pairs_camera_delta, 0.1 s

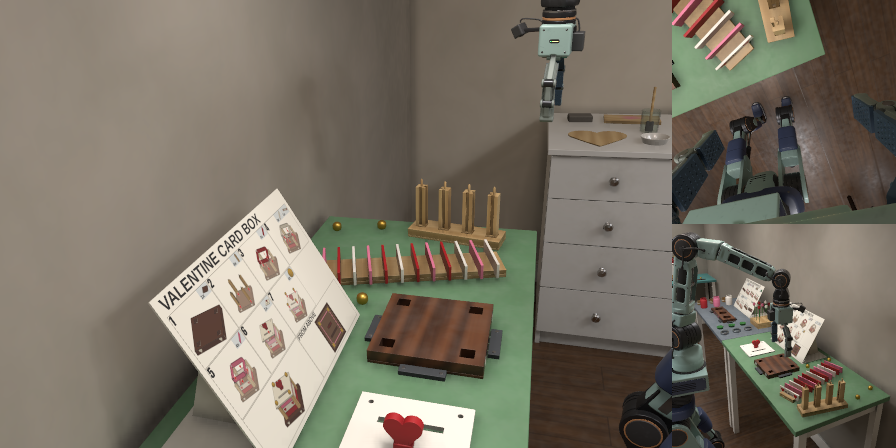R 455 -235 1251, 6 91 40, 42 -39 82, 138. Base. Camera 1464, -6 -91 -40

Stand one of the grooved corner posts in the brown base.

position x=+0 y=+0 z=+0 | base forward=+9 left=-5 turn_left=+0.0
